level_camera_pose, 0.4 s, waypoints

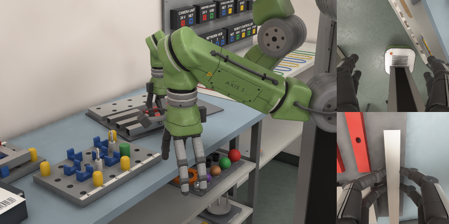R -33 569 1352, 0 100 0, 61 0 -79, 18, tips 18 -16 146, 18 18 146, -18 17 146, -18 -17 146. L 22 452 793, 0 100 0, -26 0 96, 126, tips 18 74 147, 18 -74 147, -18 -74 147, -18 74 147. Base. Camera 606, -1 38 93, 100 2 0
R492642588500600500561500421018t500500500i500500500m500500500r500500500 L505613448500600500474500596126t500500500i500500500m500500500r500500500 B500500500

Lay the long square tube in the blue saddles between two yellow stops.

R486632584501600501562500422003t500532481i500455470m500458473r500542473 L506613448500600500474500596126
